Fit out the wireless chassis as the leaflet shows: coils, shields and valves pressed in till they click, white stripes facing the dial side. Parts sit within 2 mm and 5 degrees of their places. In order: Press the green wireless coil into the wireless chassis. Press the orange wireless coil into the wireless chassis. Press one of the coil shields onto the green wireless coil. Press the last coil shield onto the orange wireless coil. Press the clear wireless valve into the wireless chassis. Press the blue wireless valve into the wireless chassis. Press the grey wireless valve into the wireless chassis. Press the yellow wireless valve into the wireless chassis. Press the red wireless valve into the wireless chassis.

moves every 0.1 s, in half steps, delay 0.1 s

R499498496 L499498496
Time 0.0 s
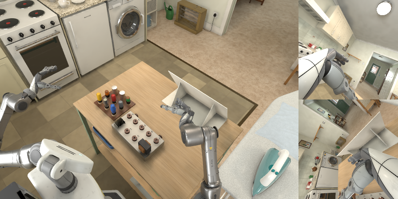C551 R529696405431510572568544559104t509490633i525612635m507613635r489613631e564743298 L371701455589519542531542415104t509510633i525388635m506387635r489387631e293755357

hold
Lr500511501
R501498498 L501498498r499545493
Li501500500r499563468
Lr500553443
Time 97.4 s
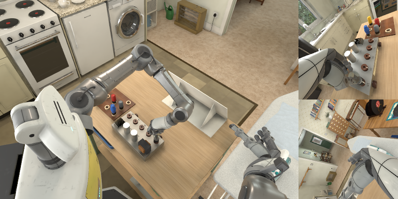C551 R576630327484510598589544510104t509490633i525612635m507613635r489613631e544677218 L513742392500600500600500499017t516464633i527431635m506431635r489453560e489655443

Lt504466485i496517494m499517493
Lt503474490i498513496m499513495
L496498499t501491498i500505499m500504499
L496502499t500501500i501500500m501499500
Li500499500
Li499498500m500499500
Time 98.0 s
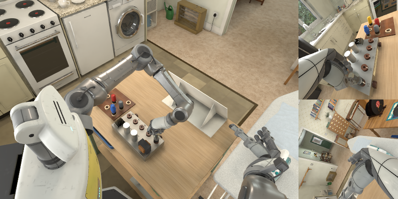C551 R575630327484510598589544510104t509490633i525612635m507613635r489613631e544677218 L513742392500600500600500499019t516466634i527431635m506430635r489453560e489655443

Lt500500499m500498500
Lt500502500i500497500m500496500
Lt499507500i500494500m500493500r500501503
Lt499508500m500495500r500501506
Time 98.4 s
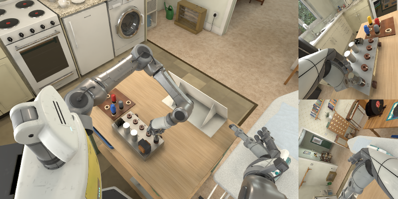C551 R575630327484510598589544510104t509490633i525612635m507613635r489613631e544677218 L513742392500600500600500499025t515468634i526428635m506427635r489453560e489655443

Lt499505500i499498500m500499500r500501506
Lt500501500r500501506
Lr500502504
L498500499i500501500r500502504
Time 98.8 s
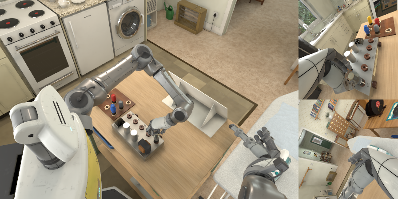C551 R575630327484510598589544510104t509490633i525612635m507613635r489613631e544677218 L513742392500600500600500499034t514474634i525424635m506424635r489455568e489655443

hold
hold
hold
L498482499
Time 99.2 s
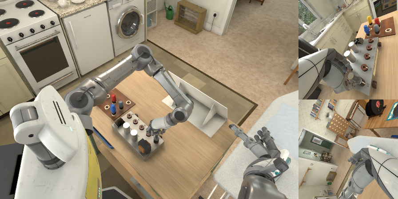C551 R575630327484510598589544510104t509490633i525612635m507613635r489613631e544677218 L513742392500600500600500499033t515474634i525425635m506424635r489457571e489655443

L496462501
L487446508500502500500
L472442520500506500500
L448462539500512500500
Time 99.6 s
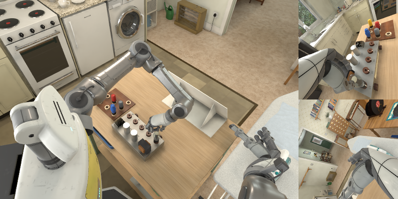C551 R575630326484510598589544510104t509490633i525612635m507613635r489613631e544677218 L511733394500600500600500497033t515474634i525425635m506425635r489457571e484649446

L428490555500516500500m500501500
L416508564501518503500t500498500i500501500m500502500
L415508566501518503500t501491498i500504499m500505498r500500498
L417508566501518503500t500500501i500501500m500501500r500500501
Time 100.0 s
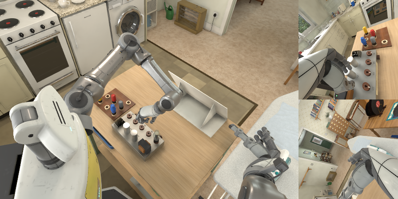C551 R575630327484510598589544510104t509490633i525612635m507613635r489613631e544677218 L497732405500600500599499486031t515473634i525426635m506426635r489457571e473646452

L415508566502518501500i500499500m500498500r500500501
L415508566502518501500t499504501r500500501e421474519
L416508564500518500500
L416508564500518500500
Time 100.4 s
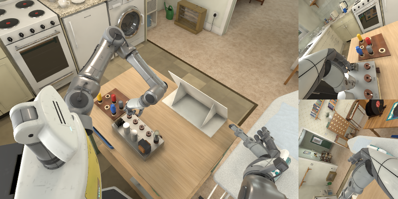C551 R575630327484510598589544510104t509490633i525612635m507613635r489613631e544677218 L478734421501600499596499472031t515473634i525425635m506425635r489457571e450640459

L413508565501518503500
L416508564501520503500
L416508564502520501500
L416506564502518501500
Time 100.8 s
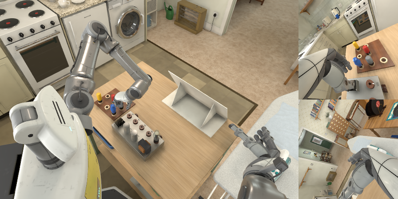C551 R575630327484510598589544510104t509490633i525612635m507613635r489613631e544677218 L463736433500600499592499460031t515473634i525425635m506425635r489457571e435635460

L419508562502518501500
L428518555502516501500
L440528543502512501500
L466534524502506501500
